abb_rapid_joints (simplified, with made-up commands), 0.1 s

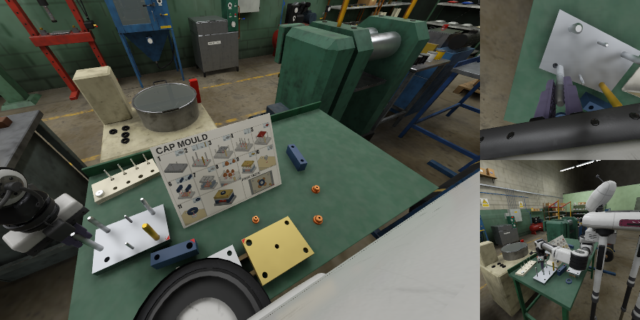R joints -102 102 83 121 -103 -89 -57, 552 262 155, 0 0 -100, 60 -80 0, 13. Torso joints 675. Base. Head -26 47. Camera 242 -34 607, 62 -30 -73, -43 -90 0
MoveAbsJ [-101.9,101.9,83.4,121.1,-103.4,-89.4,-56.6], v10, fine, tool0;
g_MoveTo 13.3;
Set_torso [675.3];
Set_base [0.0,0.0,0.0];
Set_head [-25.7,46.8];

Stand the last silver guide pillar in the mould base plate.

MoveAbsJ [-104.0,99.8,86.3,123.0,-100.2,-88.0,-55.8], v200, fine, tool0;
g_MoveTo 0.3;
